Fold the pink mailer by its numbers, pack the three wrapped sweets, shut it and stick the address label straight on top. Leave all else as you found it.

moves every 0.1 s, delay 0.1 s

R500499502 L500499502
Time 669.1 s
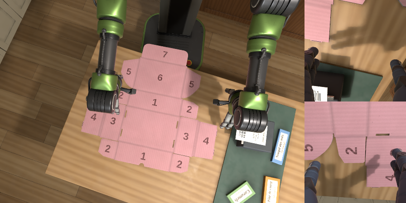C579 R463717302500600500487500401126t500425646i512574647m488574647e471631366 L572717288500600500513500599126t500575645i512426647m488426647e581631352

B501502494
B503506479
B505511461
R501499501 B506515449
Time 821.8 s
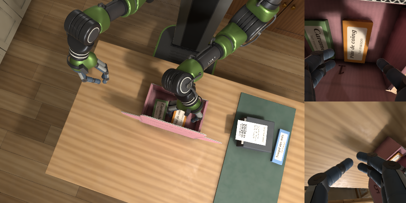C579 R450695311530592474591480535006t500488646i512511646m488511647e491678397 L527713280488596476595504468076t500548645i512454646m488456647e581673356

L514478500499501500500
hold
hold
hold
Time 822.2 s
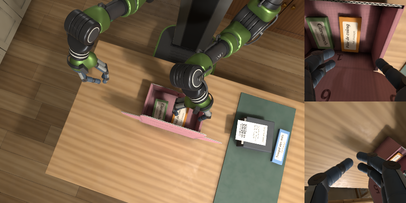C579 R450695311530592474592480535006t500488646i512511646m488511647e491678397 L532703280487596475594504467074t500546645i512454646m488456647e583674356

hold
hold
L522496495501500501500t500495500i500505500m500504499
L544492490
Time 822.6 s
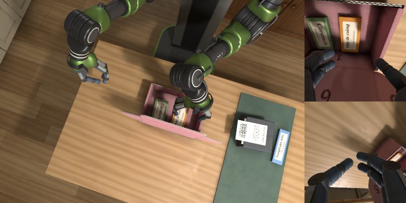C579 R450695311530592474592480535006t500488646i512511646m488511647e491678397 L532703280488596475594504467074t500546645i512454646m488456647e583674357

L560490486502500500500t500498500i500501500m500501500
L562491485t500493500i500505500m500505500
L562492485502500499500t500499500i500501500m500501500
L561494485t500495500i500504500m500504500
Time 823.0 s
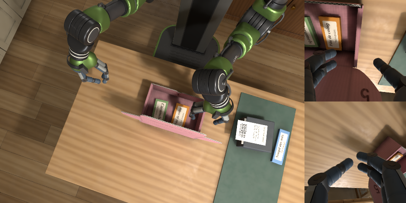C579 R450695311530592474591480535006t500488646i512511646m488511647e491678397 L550700275487597477594505467067t500542645i512458646m488458646e590676358

L561494485501499499500t500502500i500501500m500499500
L561496485501499499500
L561497485501500499500i500499500m500499500
L562498486502500499500
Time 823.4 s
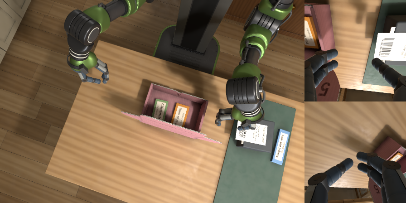C579 R450695311530592474591480535006t500488646i512511646m488511647e491678397 L574698269487597480594505467063t500541645i512460646m488460646e598677359

L562499486
L562500485501499499500
L561501485501499498500
L561501485
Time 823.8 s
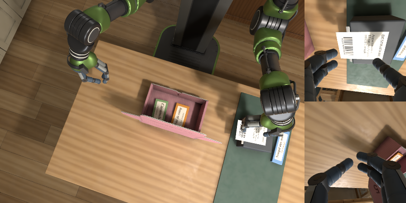C579 R450695311530592474592480535006t500488646i512511646m488511647e491678397 L597698263488598482594506468064t500541645i512460646m488460646e602677357

L561502485501499498500
L561503485
L561504486501500498500
L557504487501500498500
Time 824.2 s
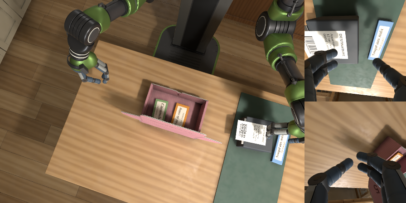C579 R450695311530592474592480535006t500488646i512511646m488511647e491678397 L616699258490598483595505469064t500541645i512460646m488460646e606676353

L540502491
hold
hold
hold
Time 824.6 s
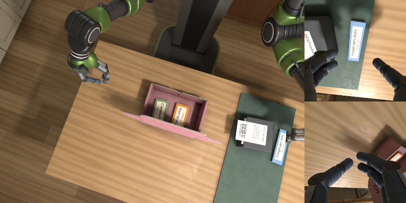C579 R451695311529592475592480535006t500488646i512511646m488511647e491678397 L632701254491598484595504468064t500541645i512460646m488460646e610675349

hold
hold
hold
L499500501
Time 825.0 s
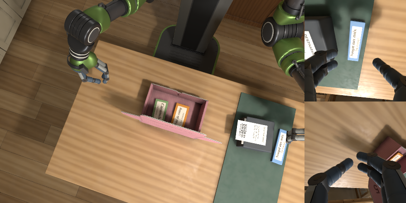C579 R450695311530592474592480535006t500488646i512511646m488511647e491678397 L631700254491598484595503469064t500541645i512460646m488460646e610675349

hold
hold
hold
L498509493502502501500
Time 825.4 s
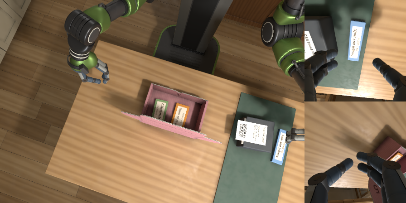C579 R450695311530592475592480535006t500488646i512511646m488511647e491678397 L631701254491598484595503469064t500541645i512460646m488460646e610675350

L496519486504504501500t500496500i500503500m500503500
L496529485504504501500t500498500i500502500m500502500
L497534491t500495500i500504500m500504500
L499538497t500500501i500501500m500501500
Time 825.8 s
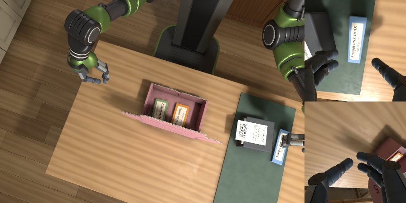C579 R450695311529592475592480535006t500488646i512511646m488511647e491678397 L630710250490599489593506465060t500539645i512462646m488462646e610673346

L500539501
L500534502500500500500t500502500m500499500
L500527502
L500520501
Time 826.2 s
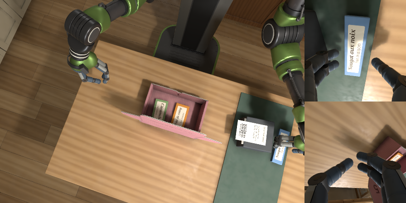C579 R450694311529592474592480535006t500488646i512511646m488511647e491678398 L630722250489599489593506465060t500539646i512463646m488463646e610674347

L500516500
L500510501
L500504501
hold
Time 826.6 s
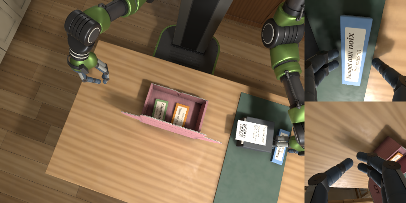C579 R450695311529592475592480535006t500488646i512511646m488511647e491678397 L630727250490599489593506465060t500540645i512462646m488462646e609674348

hold
Lt500496500i500504500m500504500
Lt500488500i500512500m500512500
Lt500488500
Lt500488500i500512500m500512500
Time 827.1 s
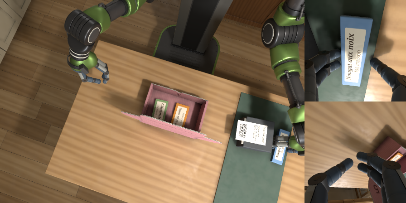C579 R450695311529592475592480535006t500488646i512511646m488511647e491678397 L630727250490599489593506465045t500532646i512470647m488470646e609674348

Lt500499500i500499500m500499500
Lt500496498i500499499m500499499
L499498502t500494498i500501499m500500499
L499487502t500493498m500502499
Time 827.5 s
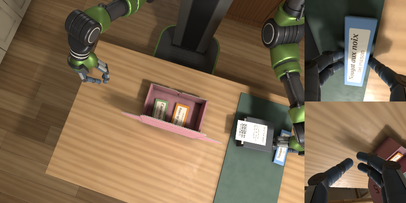C579 R451695311529592475592480535006t500488646i512511646m488511647e491678397 L630727249490599489593506465043t500532646i512472646m488472646e610674348

L499472502
L500455502t500492499i500505500m500505500
L499444503t500494499i500505499
L494442506500503500500t500495499i500505499m500505499
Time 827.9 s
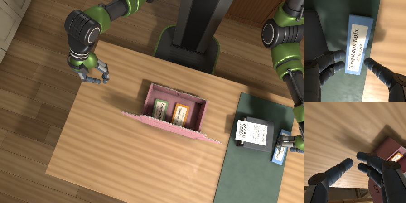C579 R450695311529592474592480535006t500488646i512511646m488511647e491678398 L630714250490599489593506465030t500523644i512477646m488476646e610674347

L485448511500506501500t500500502i500501501m500501501
L471464517500512501500t500502501i500499501m500499501
L473481515501511500500t500503501
Lt500499500i500501500m500501500
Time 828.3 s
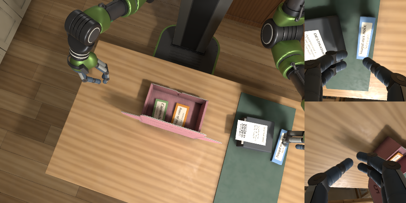C579 R450695311529592475592480535006t500488646i512511646m488511647e491678398 L622699254488599490589506455029t500523645i512477646m488477646e608674349

Lt500501500i500500501m500501500
L500500501500500501500t500499500i500501500
Lt500496499i500504499m500504499
L501500501t500501500i500501499m500500501
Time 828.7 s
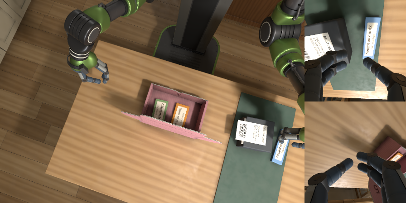C579 R450695311530592475592480535006t500488646i512511646m488511647e491678397 L621699255488599491588506453028t500523645i512478647m488477646e608674349

Lt500499500i500502500m500502500
L508501497501498498500t500503500i500498500m500498500
L519504490501496496500t500509501i500491501m500492500
L526510486502494495500t500515501i500485501m500485500
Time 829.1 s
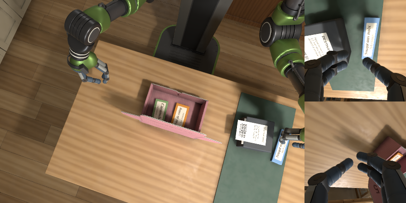C579 R450695311530592474592480535006t500488646i512511646m488511647e491678397 L624700254490599491589505455030t500524645i512478646m488477646e608674347

L525518486502494495500t500515500i500485500m500485500
L517527491t500510500m500490500
L507533497
L501537501t500501500
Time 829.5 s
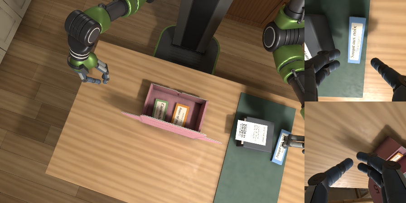C579 R451695311529592475592480535006t500488646i512511646m488511647e491678397 L631709249494600493592502460058t500538645i512463646m488463646e609673344

L499538502i500499500
L499536501
L500532501
L500526501
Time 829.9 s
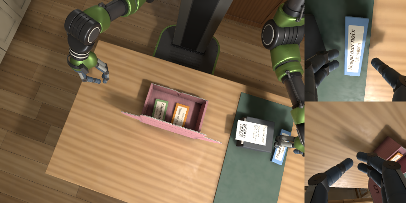C579 R450695311530592474592480535006t500488646i512511646m488511647e491678398 L630722250495600493592502460059t500539645i512463646m488463647e609674346

L500520501
L500513501
hold
hold
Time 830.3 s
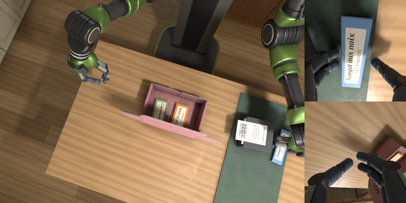C579 R450694311530592474592480535006t500488646i512511646m488511647e491678397 L630727250495600493592502460059t500539645i512463646m488463647e609674347

hold
hold
Lt500494500i500505501m500506500
Lt500488500i500512501m500512500
Lt500488500m500512500
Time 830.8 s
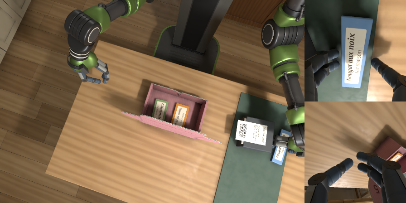C579 R450695311530592474592480535006t500488646i512511646m488511647e491678397 L630727250494600493592503460052t500534645i512464646m488467647e609674347

Lt500489500i500512500m500512500
Lt500501500i500512500m500499500
Lt500498499i500500499m500502499
Lt500494498i500500499m500505498
Lt500490497i500502499m500507498
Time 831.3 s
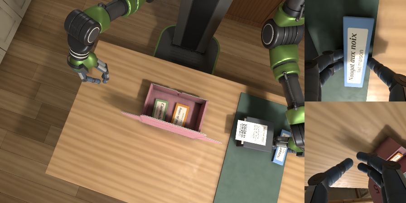C579 R450695311530592474592480535006t500488646i512511646m488511647e491678397 L630727249495600493592502460040t500529645i512472646m488473647e609674347

L500500501t500491498
L500494502t500491498i500505499
L500485502m500508499
L500473501i500505499
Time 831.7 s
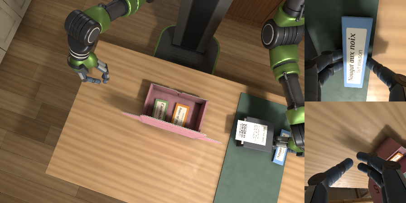C579 R450695311529592475592480535006t500488646i512511646m488511647e491678397 L630727250495600493592502460037t500526644i512471646m488473646e609674347

L500461501
L500450502
L498445504500501500500
L488449510500504500500
